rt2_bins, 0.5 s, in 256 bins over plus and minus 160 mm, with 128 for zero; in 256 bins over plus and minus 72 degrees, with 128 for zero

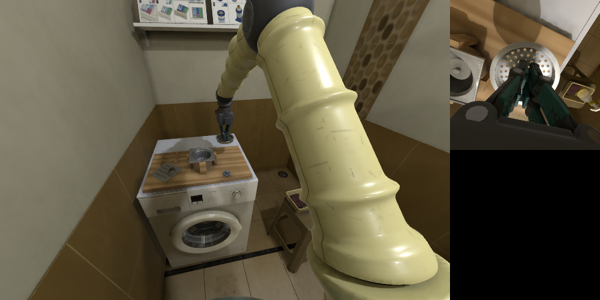R 865 -248 154, 1 -1 -100, 0 -100 1, 4. Camera 135 -27 564, 80 -24 -55, -29 -96 0

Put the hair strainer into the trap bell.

0 92 212 132 128 128 128 255
